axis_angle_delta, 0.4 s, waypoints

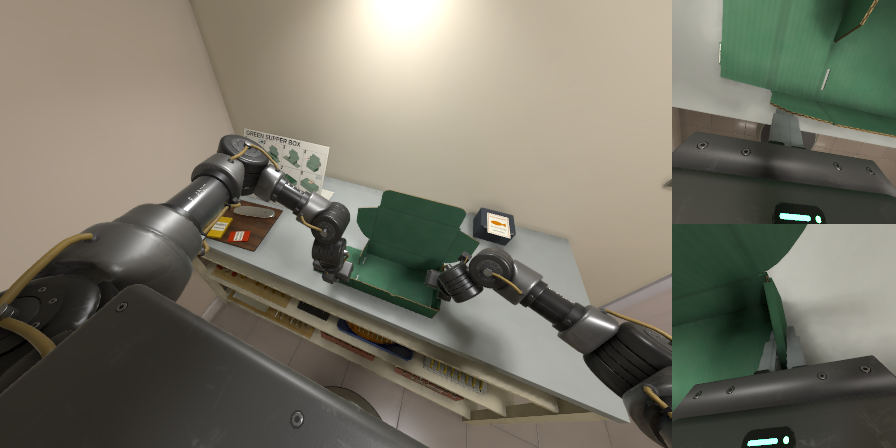R 571 -129 902, 46 1 -89, 2 -100 0, 9. L 451 184 911, 17 0 -98, 2 -100 1, 0. Base. Camera 118 31 1573, 62 28 -74, 42 -91 0

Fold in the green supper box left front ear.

right position: 0.2 0.1 -1.4; rotation: -0.29 0.95 -0.14 0.5; gripper: 0.6
left position: 6.1 -3.8 1.0; rotation: -0.93 -0.31 -0.19 3.4; gripper: 0.0
base: 0.0 0.0 -0.1
